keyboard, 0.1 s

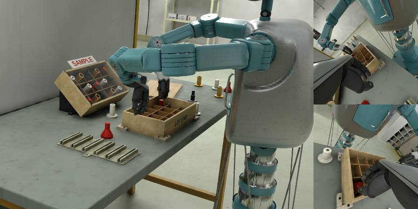R 64 539 1840, -1 100 6, 30 6 -95, 18, tips 14 31 125, 24 64 125, 6 63 125. L -25 495 1476, 0 100 0, -47 0 -88, 15, tips 15 -31 125, 23 -62 125, 7 -62 125. Base. Camera 628, 2 30 95, 100 -8 0

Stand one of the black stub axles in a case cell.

R> a3 r3 w4 e2 thumb 0 -1 0
